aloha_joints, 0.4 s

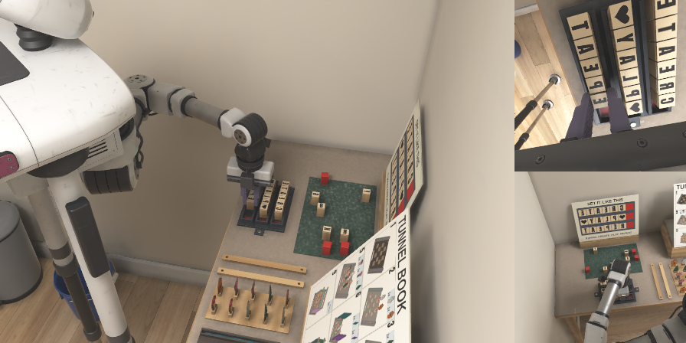R joints -58 83 91 137 95 95 63, 563 -62 38, 0 0 -100, 62 -78 0, 19. Torso joints 618. Base. Camera -41 -838 966, 48 59 -65, 78 -63 0
[-1.010, 1.451, 1.580, 2.389, 1.656, 1.650, 1.094, 0.17, 0.618, 0.000, 0.000, 0.000]

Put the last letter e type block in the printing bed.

[-1.009, 1.450, 1.584, 2.389, 1.659, 1.649, 1.094, 0.31, 0.618, 0.000, 0.000, 0.000]
